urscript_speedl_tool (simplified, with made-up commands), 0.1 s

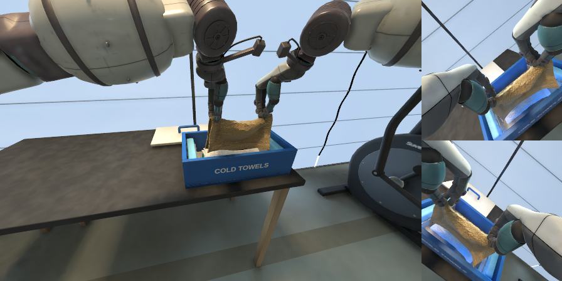R 191 158 483, 1 100 0, -32 1 95, 0, tips 21 56 150, 29 67 153, 6 69 153. L 19 156 453, 0 100 0, 1 0 -100, 0, tips 23 -53 151, 30 -73 154, 5 -71 153. Base. Head -11 29. Camera 407, 0 48 88, 100 0 0

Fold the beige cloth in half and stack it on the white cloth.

right: speedl(in_tool([-0.001, 0.038, 0.051, 0.00, 0.00, 0.00]), a=5)
right: rq_move(255)
right: set_thumb([0.000, 0.000, 0.000])
right: set_index([0.000, 0.000, 0.000])
right: set_middle([0.000, 0.000, 0.000])
left: speedl(in_tool([-0.006, -0.041, 0.057, 0.00, 0.00, 0.00]), a=5)
left: rq_move(255)
left: set_thumb([0.000, 0.000, 0.000])
left: set_index([0.000, 0.000, 0.000])
left: set_middle([0.000, 0.000, 0.000])
set_base([0.000, 0.000, 0.00])
set_head([0.00, 0.00])
